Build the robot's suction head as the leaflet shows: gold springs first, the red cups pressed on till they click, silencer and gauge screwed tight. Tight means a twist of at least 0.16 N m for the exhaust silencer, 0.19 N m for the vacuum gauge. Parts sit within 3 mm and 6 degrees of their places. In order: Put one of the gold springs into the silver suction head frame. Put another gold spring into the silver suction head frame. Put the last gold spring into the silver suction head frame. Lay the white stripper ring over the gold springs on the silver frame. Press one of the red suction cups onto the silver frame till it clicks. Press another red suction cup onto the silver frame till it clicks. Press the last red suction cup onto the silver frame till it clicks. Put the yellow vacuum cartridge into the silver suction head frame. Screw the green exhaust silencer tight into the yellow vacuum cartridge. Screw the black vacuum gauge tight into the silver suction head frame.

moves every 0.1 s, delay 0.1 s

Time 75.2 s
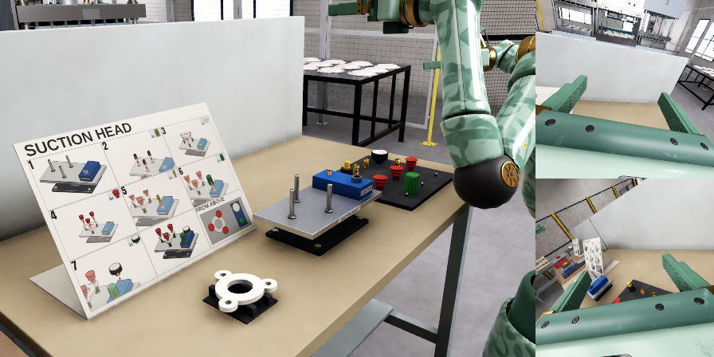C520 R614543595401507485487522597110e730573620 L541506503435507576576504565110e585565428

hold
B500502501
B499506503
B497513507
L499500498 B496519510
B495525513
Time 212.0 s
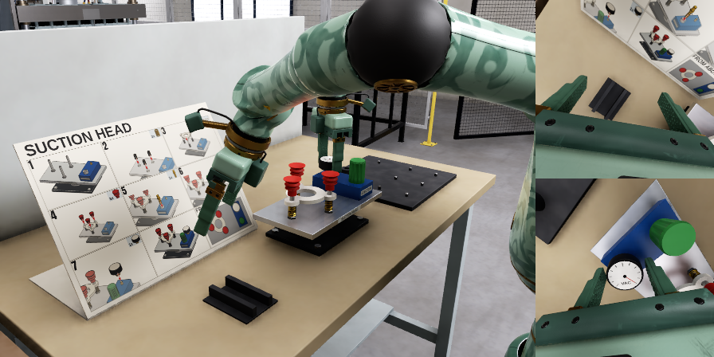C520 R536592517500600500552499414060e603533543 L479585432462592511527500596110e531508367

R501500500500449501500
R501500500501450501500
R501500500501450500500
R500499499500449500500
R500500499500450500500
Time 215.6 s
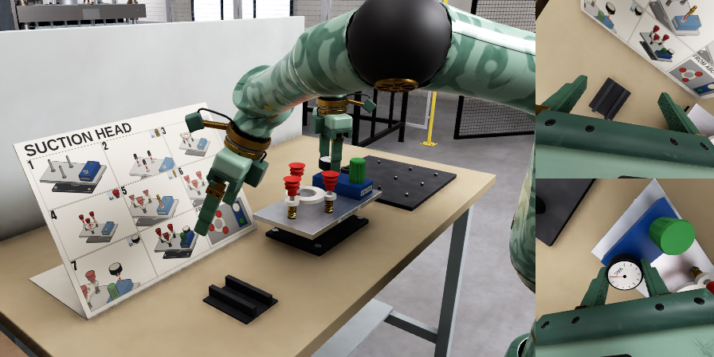C520 R536592517500600500513500401048e603530543 L479585432462592511527500596110e531508367

R500499500499551500500
R500499500500551500500
R500499500500551500500e499487498
R500499500500546500500
R501499500500540500500
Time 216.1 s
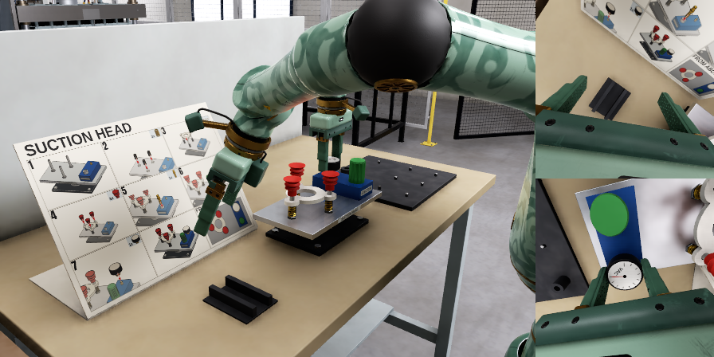C520 R536592517500600500432500427048e602525542 L479585432462592511527500596110e531508367

R501499500500533500500
R501499500500527500500
R501499500500525500500
R501499500500525500500
R500499501500526500500
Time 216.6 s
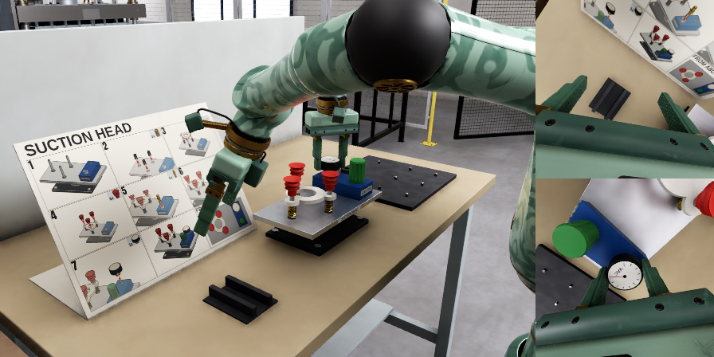C520 R536592517500600500403500477049e602522541 L479585432462592511527500596110e531508367

R500499501500526500500
R501499500500527500500
R501499499500526500500
R501499500500517500500
hold
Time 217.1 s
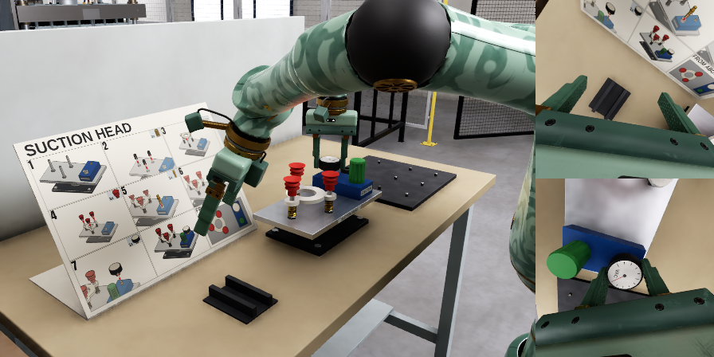C520 R536592517500600500403500523048e602519540 L478585432462592511527500596110e531508367

hold
R501499500500503500515
R501499500500503500512
hold
R500500500
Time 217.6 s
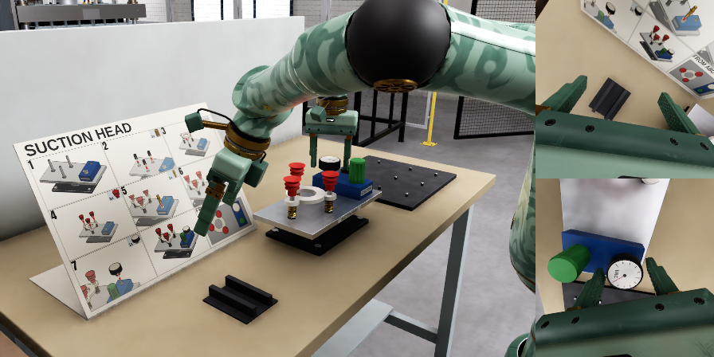C520 R536592517500600499403500526060e602518541 L479585432462592511527500596110e531508367

Re499495497
hold
hold
hold
R501492500
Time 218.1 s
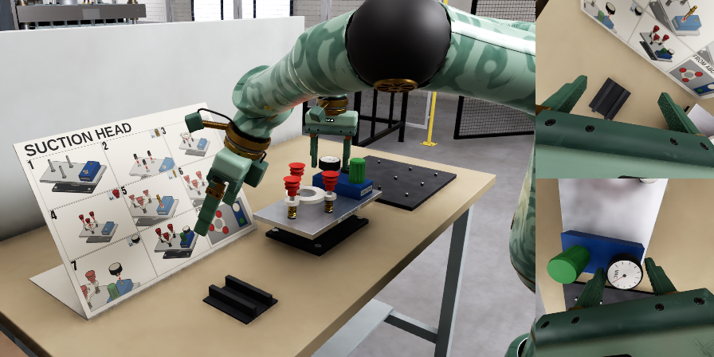C520 R536592517500600499404500527060e602517540 L479585432462592511527500596110e531508367

R501483500
R506475501501499500500
R512470504500497500500
R521469509500493500500
R531472512500490499520
